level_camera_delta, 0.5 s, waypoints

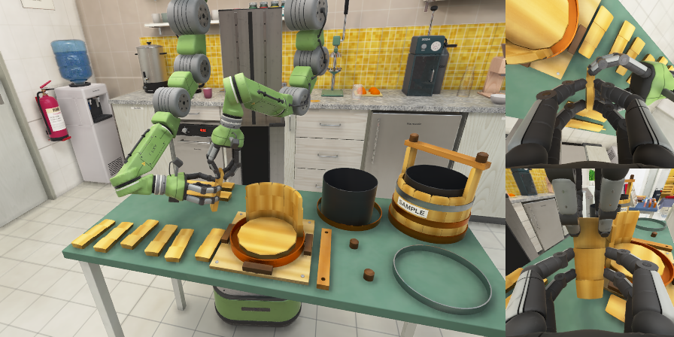R -135 436 779, 93 26 25, 26 0 -96, 39, tips 18 -27 146, 18 28 146, -18 27 146, -18 -28 146. L -111 381 785, -26 96 -6, -93 -26 -26, 7, tips 19 11 147, 18 -12 147, -18 -12 146, -18 11 146. Base. Camera 1370, -2 43 90, 100 4 0

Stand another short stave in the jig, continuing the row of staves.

R499500498500500500505t500497500i500503500m500503500r500498500 L499501498500500500493t500489495i500517493m500514494r500487494 B500500500
